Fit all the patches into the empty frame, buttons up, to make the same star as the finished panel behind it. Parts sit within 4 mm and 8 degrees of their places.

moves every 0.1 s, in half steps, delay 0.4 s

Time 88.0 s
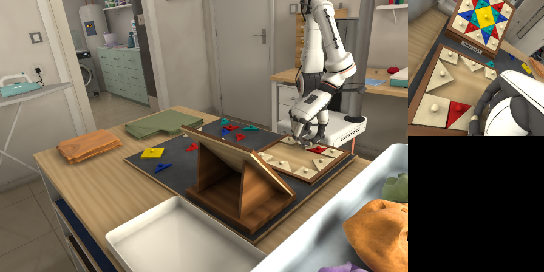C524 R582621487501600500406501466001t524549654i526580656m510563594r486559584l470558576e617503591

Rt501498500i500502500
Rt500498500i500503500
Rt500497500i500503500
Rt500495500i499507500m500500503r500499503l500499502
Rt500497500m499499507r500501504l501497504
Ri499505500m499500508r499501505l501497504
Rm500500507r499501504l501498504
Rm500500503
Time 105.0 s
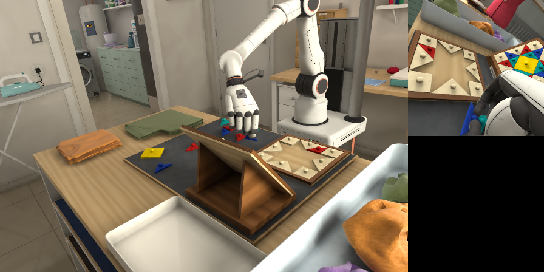C524 R533613498500600501514501401001t524549654i526580657m509563594r486559584l470557576e603504578

R588500479497514499500
R572504484497512499500
R550508490499508498500
R531510493499504498500
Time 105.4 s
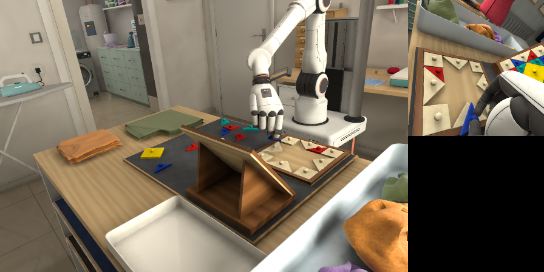C524 R554613493500600501501501400001t524549654i526580657m509563594r486559584l470557576e618503587

R514508496499502498500
hold
R501500502
hold
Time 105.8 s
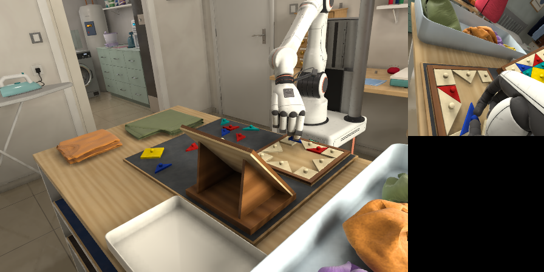C524 R570614489499600501492501400001t524549654i526580657m509563594r486559584l470557576e624504596

hold
R498508501500504500500
R498518501499506498500
R498522501
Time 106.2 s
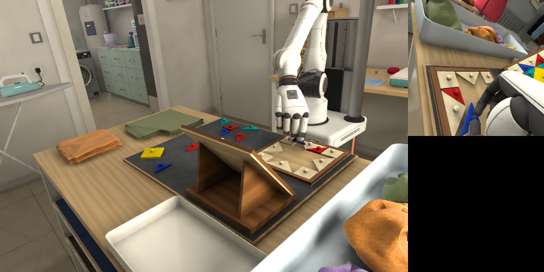C524 R572615488500600501491501400001t524549654i526580657m509563594r486559584l470557576e624504596

R499520503
R502516508
R505510511
hold
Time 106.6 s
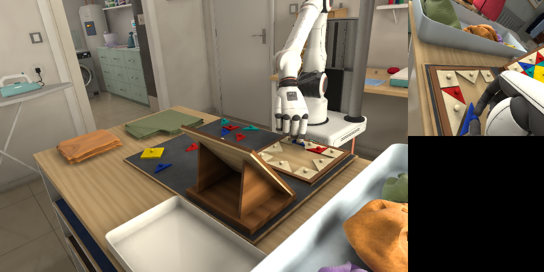C524 R572617488501600501488501401001t524549654i526580657m509563594r486559584l470557576e623504596

hold
hold
Rt500501500i500498499
Rt500501500i500500501
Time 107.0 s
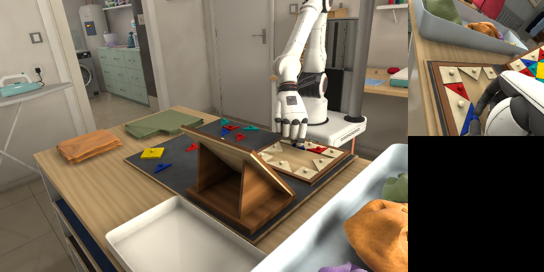C524 R572621490501600500488500401001t524549654i526580657m509563594r486559584l470557576e623504595

Rt500499500i500501500
Rt500498500i500502500
Rt500497500i500503500
Rt500497500i499503500
R499498503t500494500i498510500m500500503r500499503l500499502
Rt500497500i498510499m500499507r499500504l500498506
Rm500499507r499501505
Ri500501500m500499507r500501504l501499505
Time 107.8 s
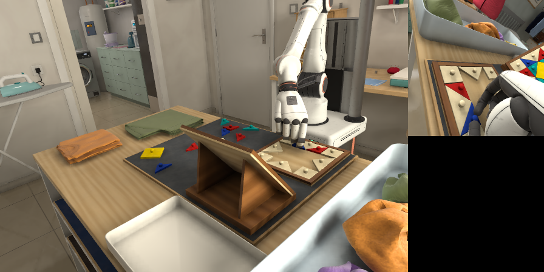C524 R572621490501600500488500401004t524547654i526582657m509563594r486559584l470557576e623504595

R500494500i500498500m500500503r500500503
R500486500m500500503l501500502
R497476502r500499502l500500502
R494468506500502500500i500499500
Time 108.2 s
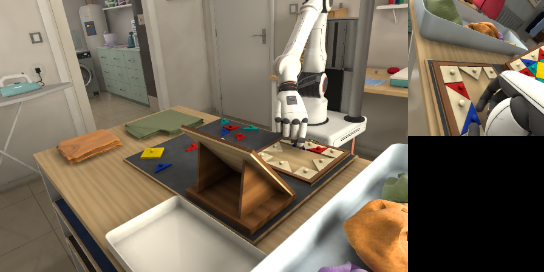C524 R572621490501600500488500401013t524543654i524592656m509562601r485560589l469556581e623504595

R483466515r500499501
R468472524r500499501
R447482537r500499501
R432494551500502500500r500499501
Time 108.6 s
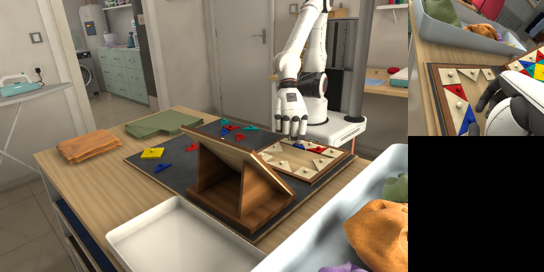C524 R572617490501600500488500401011t524543654i525590656m509561605r486559592l470555584e624504597

R425500557503504501500
R420502561503504501500
R420500561
R420500561503502501500
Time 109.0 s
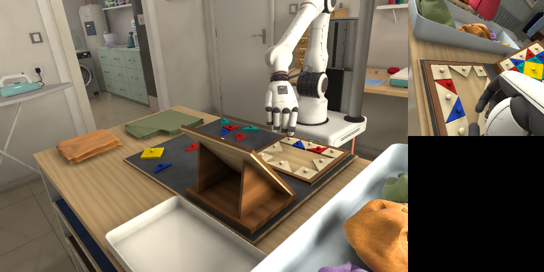C524 R564612496500600500487500401011t524543654i525590656m509561605r486558593l469555585e627504598

R420502561503504501500
R420502558
R420502558503502501500
R420500561503504501500
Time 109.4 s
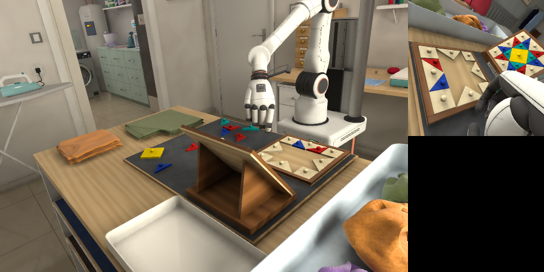C524 R547612509501600499485500401011t524543654i525590656m509561605r486557594l469555585e626504593

R420500561
R422500560
R429508553503502501500
R441520545501504502500
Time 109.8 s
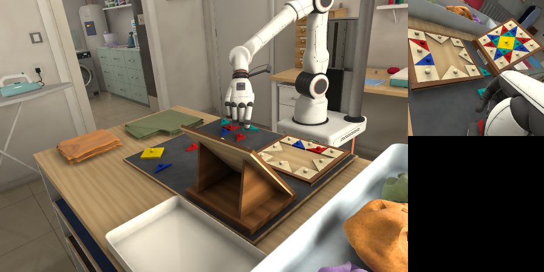C524 R530612522501600500483500401011t524543654i525590656m509561605r486557594l469555585e619503587

R457528533
R475526520
R489518509
hold
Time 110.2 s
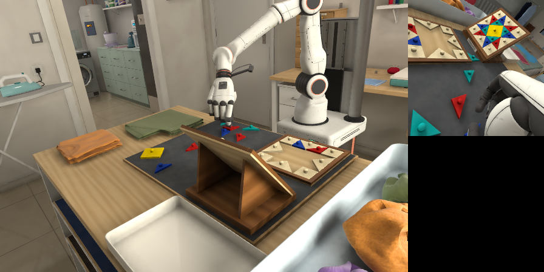C524 R514613534501600500481500402011t524543654i525590656m509561605r486557594l469555585e607503584

hold
hold
hold
R502508499t500505500i500495500
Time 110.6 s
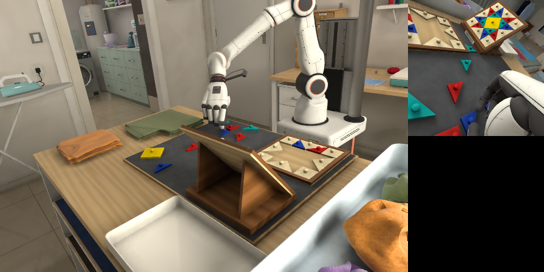C524 R509618538501600500480500402011t524543654i525590656m509561605r486557594l469555585e600505584

R501516497502500499500
R502518499i500495500
R500512500t500502500i500495500
R501506502t500502500i500495500
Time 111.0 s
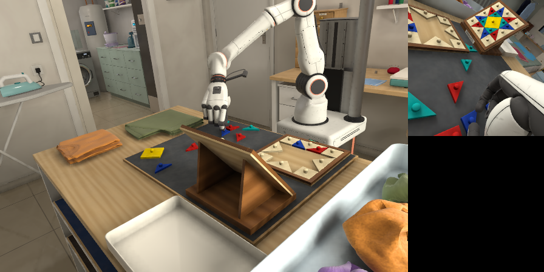C524 R509618538500600500480500402011t524543654i525590656m509561605r486557594l469555585e600505584

Rt500502500i500495500
Rt500503500i501495500
Rt500499500i500499500
Rt501501499i501498498m500500499r500500499l501500499
